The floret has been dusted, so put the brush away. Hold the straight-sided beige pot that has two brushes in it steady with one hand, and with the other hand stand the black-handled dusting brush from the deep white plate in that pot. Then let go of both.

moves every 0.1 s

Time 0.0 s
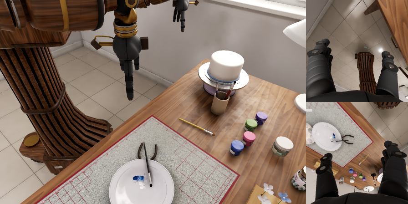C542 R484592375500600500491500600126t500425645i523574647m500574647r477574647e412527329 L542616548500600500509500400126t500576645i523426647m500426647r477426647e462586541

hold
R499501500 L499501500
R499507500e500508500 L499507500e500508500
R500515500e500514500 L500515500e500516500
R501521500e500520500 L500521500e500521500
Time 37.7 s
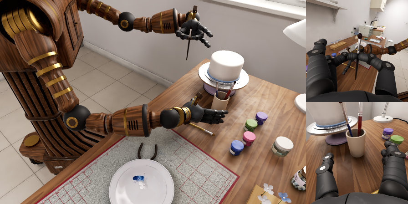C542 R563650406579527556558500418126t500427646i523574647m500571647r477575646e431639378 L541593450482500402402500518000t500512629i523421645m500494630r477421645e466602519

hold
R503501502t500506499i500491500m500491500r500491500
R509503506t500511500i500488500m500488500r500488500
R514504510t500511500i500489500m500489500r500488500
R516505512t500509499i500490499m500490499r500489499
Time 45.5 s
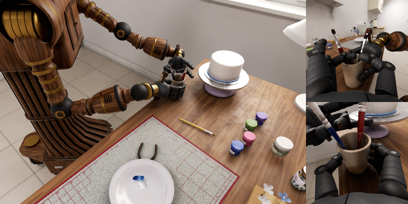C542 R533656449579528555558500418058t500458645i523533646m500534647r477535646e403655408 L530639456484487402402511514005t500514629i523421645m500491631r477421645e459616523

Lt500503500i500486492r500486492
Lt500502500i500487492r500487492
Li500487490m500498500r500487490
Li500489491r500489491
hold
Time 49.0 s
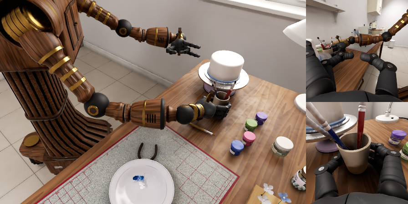C542 R578656417579527555558500418058t500458645i523533646m500534647r477535646e447636392 L534628483484487402402511514013t500516629i523397629m500485631r477397629e459618536

hold
Rt500508500i500496500m500495499r500494500
Rt500503500i500499500m500498500r500498500
Rt500499500i500501500m500501500r500501500
Rt500498500i500502500m500502500r500502500
Rt500497500i500503500m500503500r500503500
Rt500496500i500504500m500504500r500504500
Rt500490500i500514500m500513500r500512500
Rt500493500
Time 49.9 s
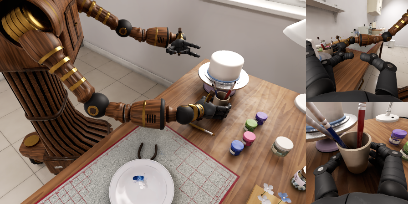C542 R578656417579528555558500418069t500454645i523539647m500540647r477541647e447636392 L534628482484487402402511514013t500516629i523397629m500485631r477397629e459618536

Rt500496500
hold
R499499499
R496498497
R492496494
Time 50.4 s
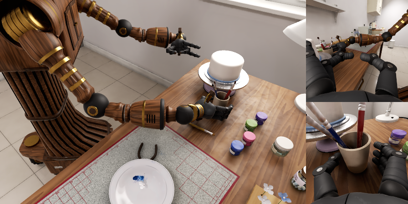C542 R577656416579527555558500418082t500450645i523549647m500549647r477549647e446636392 L534628483484487402402511514013t500516629i523397629m500485631r477397629e459618536

R482491487
R473484481
R470479478
R472476479
R477478484
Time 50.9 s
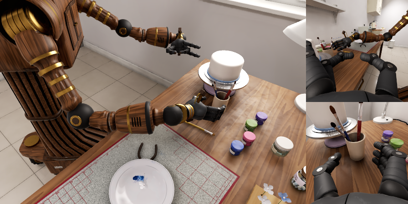C542 R564647406579528555557500418082t500450645i523549647m500549647r477549647e433638378 L534628482484487402402511514013t500516629i523397629m500485631r477397629e459618536

R483482489
R491490494
hold
hold
hold
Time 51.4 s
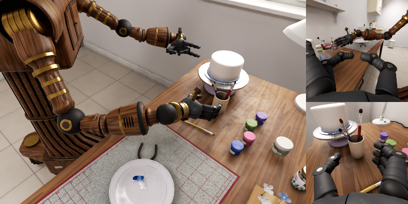C542 R559643403579528555558500418082t500450645i523549647m500549647r477549647e428637372 L534628482484487402402511514013t500516629i523397629m500485631r477397629e459618536

R500499500
hold
hold
hold
hold
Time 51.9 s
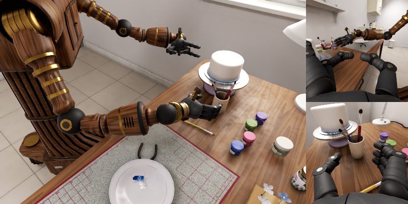C542 R560642403579527555558500418082t500450645i523549647m500549647r477549647e429637372 L534628482484487402402511514013t500516629i523397629m500485631r477397629e459618536

hold
hold
hold
hold
hold
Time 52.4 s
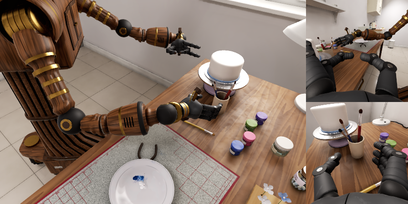C542 R560642403579527555558500418082t500450645i523549647m500549647r477549647e429637372 L534628482484487402402511514013t500516629i523397629m500485631r477397629e459618536

done
